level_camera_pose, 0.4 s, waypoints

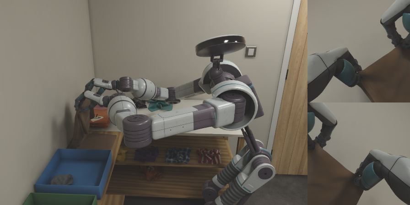R -424 687 1686, -76 65 6, -65 -75 -10, 2, tips 24 38 153, 30 60 154, 5 62 156. L -432 691 1491, -75 66 6, 64 75 -14, 0, tips 21 -41 153, 31 -61 154, 6 -60 154. Base. Camera 1815, 0 41 91, 100 0 0
R394672672424565506435425490002t500500500i500500500m500500500 L392673623425566506564575486000t500500500i500500500m500500500 B500500500

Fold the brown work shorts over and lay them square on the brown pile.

R393672672423564506436424490000t501533488i498479490m502488493 L391673623424564506563576486000t505467487i498521490m501510494
